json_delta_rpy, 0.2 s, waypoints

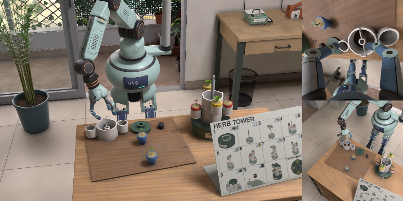R 462 -187 136, 13 33 -94, -67 -66 -32, 74, tips 0 -45 146, 39 23 147, -39 23 147. Base. Camera 2030 -200 1142, -85 12 -52, 16 99 -2

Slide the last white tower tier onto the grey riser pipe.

{"arm": {"position": {"x": 10.0, "y": -75.1, "z": -23.5}, "rotation": {"roll": 7.1, "pitch": -6.6, "yaw": -11.4}, "thumb": {"thumb_x": 0.0, "thumb_y": -0.1, "thumb_z": 0.0}, "index": {"index_x": 0.1, "index_y": -0.6, "index_z": 0.0}, "middle": {"middle_x": -0.4, "middle_y": 0.2, "middle_z": -0.5}}, "base": {"forward": 0.0, "left": 0.4, "turn_left": 0.0}}
